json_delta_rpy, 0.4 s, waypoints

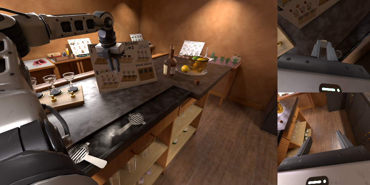R 530 -232 247, 84 12 -53, 14 -99 0, 76. L 402 572 182, 23 13 -97, 50 -87 1, 20. Base. Head 48 30. Camera 101 67 382, 58 64 -50, 74 -67 0

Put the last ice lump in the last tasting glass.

{"right": {"position": {"x": -0.1, "y": 0.1, "z": 0.1}}, "left": {"position": {"x": -89.6, "y": 135.6, "z": 0.3}, "rotation": {"roll": 0.2, "pitch": 0.3, "yaw": 24.0}, "grip": 0.16}, "head": {"pan": -0.2, "tilt": 0.0}}
